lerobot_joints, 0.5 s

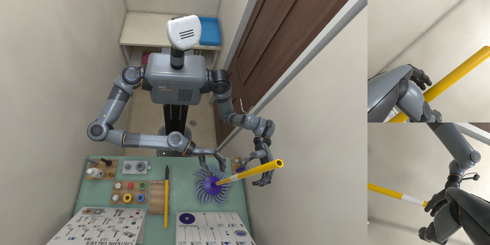R joints 65 40 -74 117 -11 -24 14, 505 188 1360, 85 45 -27, -41 89 20, 36, tips 17 21 124, 26 73 125, 6 73 125, -15 73 121. L joints 5 23 24 142 49 -60 85, 528 291 1475, 57 -82 0, -82 -57 -2, 60, tips 17 -8 124, 27 -84 125, 6 -85 124, -16 -85 121. Torso joints 894. Base. Camera 616 6 2051, -44 5 -90, -1 100 6
{"right_j1.pos": 65.1, "right_j2.pos": 40.4, "right_j3.pos": -74.3, "right_j4.pos": 117.1, "right_j5.pos": -11.0, "right_j6.pos": -24.1, "right_j7.pos": 13.6, "right_grip.pos": 37, "right_thumb_x.pos": 17.0, "right_thumb_y.pos": 20.7, "right_thumb_z.pos": 123.7, "right_index_x.pos": 25.9, "right_index_y.pos": 73.1, "right_index_z.pos": 125.2, "right_middle_x.pos": 5.6, "right_middle_y.pos": 72.5, "right_middle_z.pos": 124.6, "right_ring_x.pos": -14.9, "right_ring_y.pos": 72.6, "right_ring_z.pos": 121.3, "left_j1.pos": 5.0, "left_j2.pos": 22.5, "left_j3.pos": 24.3, "left_j4.pos": 142.3, "left_j5.pos": 49.2, "left_j6.pos": -60.3, "left_j7.pos": 84.5, "left_grip.pos": 62, "left_thumb_x.pos": 17.3, "left_thumb_y.pos": -8.4, "left_thumb_z.pos": 123.9, "left_index_x.pos": 27.0, "left_index_y.pos": -84.4, "left_index_z.pos": 125.0, "left_middle_x.pos": 5.6, "left_middle_y.pos": -85.0, "left_middle_z.pos": 124.4, "left_ring_x.pos": -16.0, "left_ring_y.pos": -85.0, "left_ring_z.pos": 121.0, "t1.pos": 893.6, "forward.pos": 0.0, "left.pos": 0.0, "turn_left.pos": 0.0}

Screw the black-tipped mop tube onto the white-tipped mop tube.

{"right_j1.pos": 58.0, "right_j2.pos": 45.8, "right_j3.pos": -76.6, "right_j4.pos": 115.3, "right_j5.pos": -2.8, "right_j6.pos": -20.7, "right_j7.pos": 17.7, "right_grip.pos": 37, "right_thumb_x.pos": 17.1, "right_thumb_y.pos": 20.7, "right_thumb_z.pos": 123.8, "right_index_x.pos": 26.0, "right_index_y.pos": 72.9, "right_index_z.pos": 125.2, "right_middle_x.pos": 5.6, "right_middle_y.pos": 73.3, "right_middle_z.pos": 124.6, "right_ring_x.pos": -15.0, "right_ring_y.pos": 72.6, "right_ring_z.pos": 121.2, "left_j1.pos": 9.7, "left_j2.pos": 26.0, "left_j3.pos": 25.6, "left_j4.pos": 142.0, "left_j5.pos": 49.4, "left_j6.pos": -64.0, "left_j7.pos": 88.9, "left_grip.pos": 62, "left_thumb_x.pos": 16.7, "left_thumb_y.pos": -7.9, "left_thumb_z.pos": 123.1, "left_index_x.pos": 26.8, "left_index_y.pos": -84.6, "left_index_z.pos": 125.0, "left_middle_x.pos": 5.6, "left_middle_y.pos": -84.8, "left_middle_z.pos": 124.4, "left_ring_x.pos": -15.8, "left_ring_y.pos": -85.2, "left_ring_z.pos": 121.0, "t1.pos": 893.6, "forward.pos": 0.0, "left.pos": 0.0, "turn_left.pos": 0.0}
